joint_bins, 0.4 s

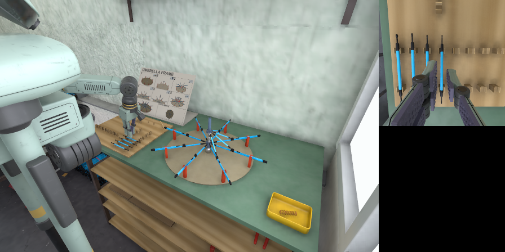R joints -88 107 84 135 82 91 43, 546 157 67, 1 20 -98, 100 0 1, 14. Torso joints 598. Base. Camera 25 -530 562, 73 48 -50, 54 -84 -1

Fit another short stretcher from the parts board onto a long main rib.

128 127 131 129 131 127 128 30 128 128 128 128
